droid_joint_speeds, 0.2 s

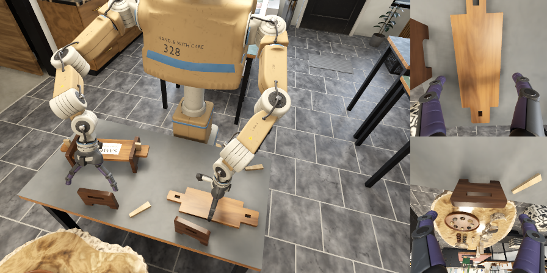R joints 68 22 -74 64 -62 -32 19, 565 -213 141, 41 5 -91, -13 99 0, 126, tips 0 -85 140, 0 84 141. L joints 67 15 -80 45 -73 -14 115, 464 211 64, 0 -9 -100, -100 2 0, 126, tips 0 74 146, 0 -73 147. Torso joints 618. Base. Camera 889 237 872, -67 -13 -73, -24 97 5

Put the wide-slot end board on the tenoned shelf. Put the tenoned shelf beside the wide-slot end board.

[-0.01, 0.01, 0.00, 0.02, 0.00, -0.01, 0.01, 0.00, 0.000, 0.000, 0.000, 0.000, 0.000, 0.000, 0.00, -0.01, -0.01, -0.03, 0.02, 0.01, -0.02, 0.00, 0.000, 0.000, 0.000, 0.000, 0.000, 0.000, 0.000, 0.000, 0.000, 0.00]
